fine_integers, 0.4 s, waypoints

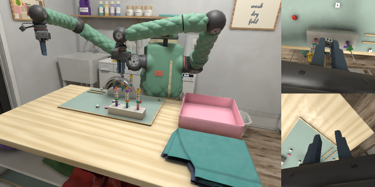R 519 -738 1150, 0 0 -100, -77 -64 0, 28. L 496 -295 1053, 0 1 -100, -40 -92 -1, 14. Camera 1542 -135 1322, -93 -3 -36, -5 100 3
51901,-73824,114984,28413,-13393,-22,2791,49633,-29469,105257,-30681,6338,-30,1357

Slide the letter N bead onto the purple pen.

51888,-73835,114985,28417,-13397,-17,2791,40783,-35112,104584,-31094,4333,-27,883
